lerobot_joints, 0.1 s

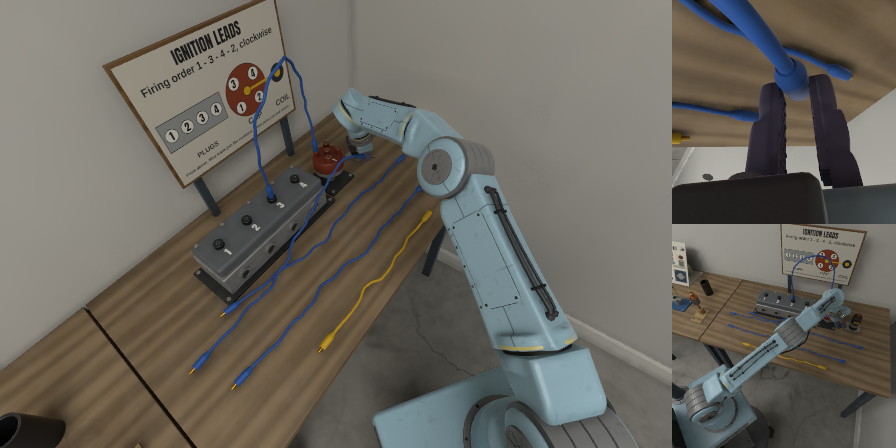R joints 7 65 32 46 -73 83 -81, 791 -7 111, 18 -28 -94, 96 -15 23, 14. Torso joints 495. Base. Camera 123 258 711, 60 -13 -79, -29 -95 -6
{"j1.pos": 6.9, "j2.pos": 65.4, "j3.pos": 31.8, "j4.pos": 45.9, "j5.pos": -73.3, "j6.pos": 82.7, "j7.pos": -81.0, "grip.pos": 20, "t1.pos": 495.3, "forward.pos": 0.0, "left.pos": 0.0, "turn_left.pos": 0.0}

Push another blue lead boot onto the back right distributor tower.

{"j1.pos": 8.9, "j2.pos": 64.4, "j3.pos": 36.2, "j4.pos": 46.9, "j5.pos": -72.3, "j6.pos": 81.2, "j7.pos": -74.2, "grip.pos": 0, "t1.pos": 494.6, "forward.pos": 0.1, "left.pos": 0.2, "turn_left.pos": 0.0}
